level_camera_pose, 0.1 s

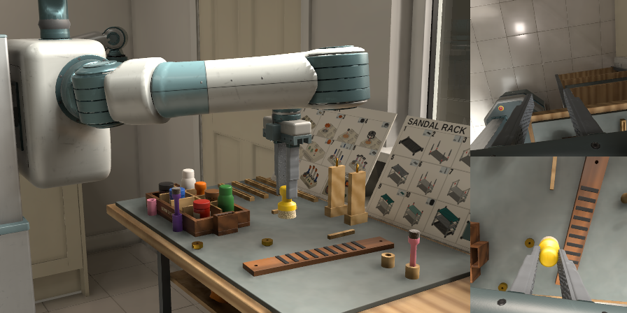R 111 387 1380, 1 100 -1, 47 -1 -88, 31. L -372 316 1990, 0 100 0, 86 0 51, 54. Base. Camera 541, 0 22 98, 100 1 0
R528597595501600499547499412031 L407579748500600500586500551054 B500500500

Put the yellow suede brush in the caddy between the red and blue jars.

R513594608500600500548500412026
